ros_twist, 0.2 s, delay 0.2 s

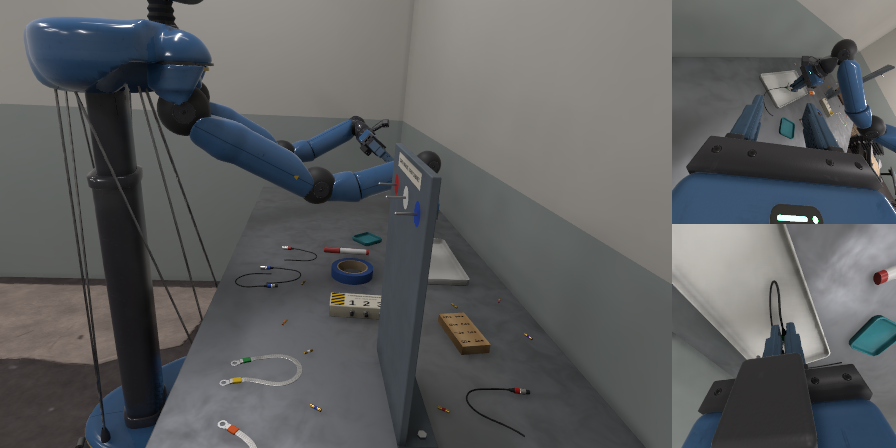R 710 -201 61, 0 0 -100, -86 52 0, 9. L 730 145 234, 23 -90 -37, -75 -41 52, 56. Base. Camera 135 -1260 520, 27 90 -34, 96 -27 5

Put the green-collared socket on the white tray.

right_twist: {linear: {x: 0.032, y: -0.023, z: -0.066}, angular: {x: 0.00, y: 0.00, z: 0.00}}
right_gripper: {position: 0.000}
left_twist: {linear: {x: 0.000, y: 0.000, z: 0.000}, angular: {x: 0.00, y: 0.00, z: 0.00}}
left_gripper: {position: 0.056}
cmd_vel: {linear: {x: 0.000, y: 0.000}, angular: {z: 0.00}}
